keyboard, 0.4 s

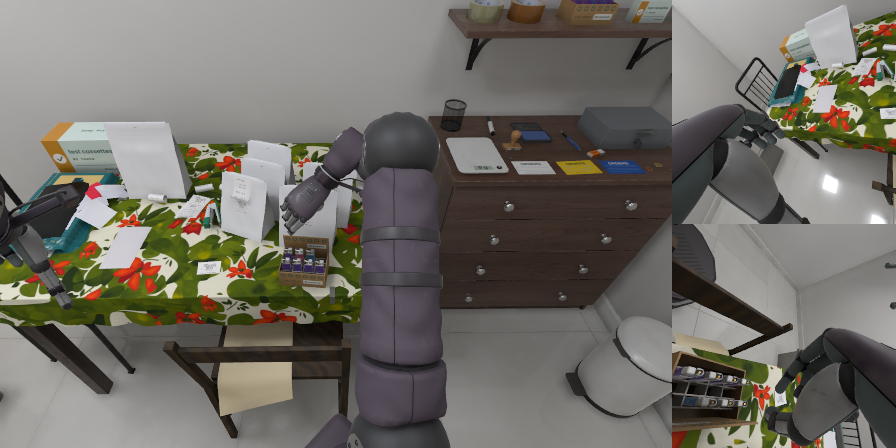R -98 657 666, -38 89 25, -55 0 -83, 7, tips 15 25 139, 15 59 140, 7 35 79, -9 32 70, -22 32 63. L -437 448 345, 0 100 0, 72 0 -70, 114, tips 15 24 137, 21 -109 141, 4 -109 141, -13 -110 136, -28 -111 118. Camera 837, 0 70 72, 100 0 0

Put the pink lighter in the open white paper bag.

R> f31 x1
